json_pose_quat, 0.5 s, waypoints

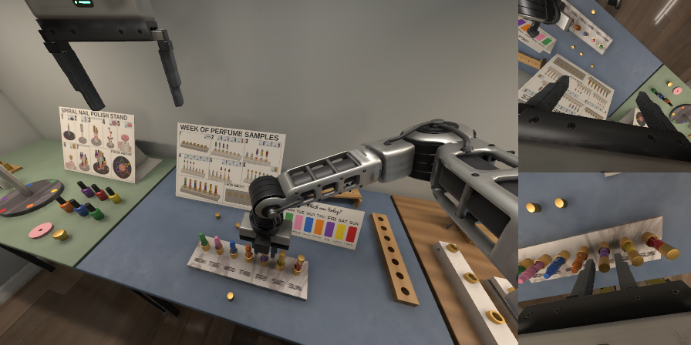R 332 -62 103, 0 0 -100, -39 -92 0, 32. L 431 130 462, 0 0 -100, 0 100 0, 110. Base. Camera 124 -14 548, 76 -12 -64, -16 -99 0
{"right": {"position": [0.332, -0.062, 0.103], "rotation": [0.001, 0.980, -0.197, 0.000], "gripper": 0.032}, "left": {"position": [0.431, 0.130, 0.462], "rotation": [0.000, 0.000, -1.000, 0.000], "gripper": 0.110}, "base": [0.000, 0.000, 0.000]}

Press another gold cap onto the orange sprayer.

{"right": {"position": [0.347, -0.062, 0.141], "rotation": [0.001, 0.982, -0.188, 0.001]}}
